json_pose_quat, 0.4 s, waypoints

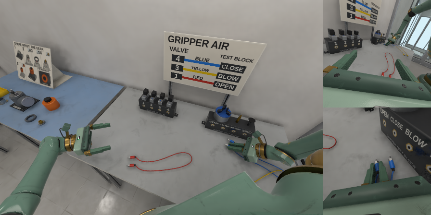R 265 -488 15, 67 39 -63, 51 -86 1, 12. L 472 83 149, -9 -99 -7, -100 9 0, 110. Base. Camera 99 -29 653, 64 -25 -72, -37 -93 0
{"right": {"position": [0.265, -0.488, 0.015], "rotation": [0.111, -0.870, -0.243, -0.415], "gripper": 0.012}, "left": {"position": [0.472, 0.083, 0.149], "rotation": [0.504, 0.492, -0.541, 0.459], "gripper": 0.110}, "base": [0.000, 0.000, 0.000]}

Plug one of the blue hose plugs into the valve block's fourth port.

{"right": {"position": [0.269, -0.484, 0.037], "rotation": [0.112, -0.869, -0.244, -0.415], "gripper": 0.000}, "left": {"position": [0.471, 0.083, 0.149]}, "base": [0.000, 0.000, 0.001]}
